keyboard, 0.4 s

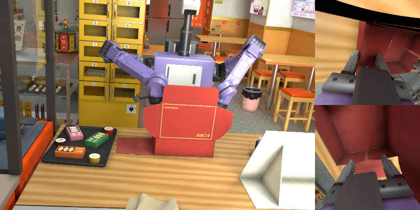R 31 562 1321, 0 100 0, 7 0 -100, 77. L 267 569 1340, -27 96 -2, -96 -28 -7, 50. Base. Camera 650, 3 32 95, 100 -8 0

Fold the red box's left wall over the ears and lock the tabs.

L> d3 f15 w1 l12
